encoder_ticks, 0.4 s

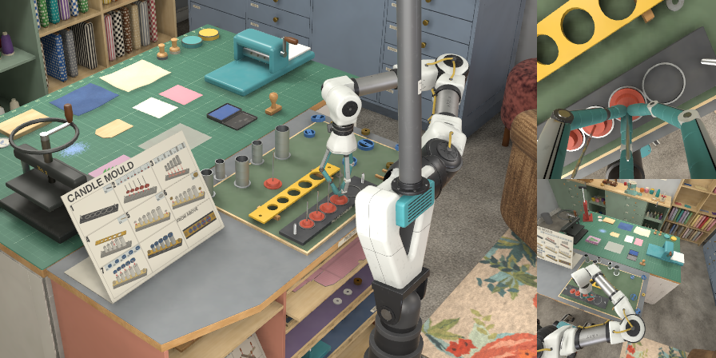R joints 125 66 -109 130 -78 88 32, 361 -216 917, 0 0 -100, -87 -50 0, 0, tips 0 -5 199, 6 4 199, -5 3 200. Torso joints 254. Base. Camera -770 1438 2275, 54 -64 -55, -76 -65 1
3469,2800,802,3532,1163,3049,2415,0,0,-5,199,6,4,199,-5,3,200,254,0,0,2048

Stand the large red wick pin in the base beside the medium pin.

3482,2800,815,3527,1183,3066,2411,6,0,-9,200,9,6,199,-8,4,199,254,0,0,2048
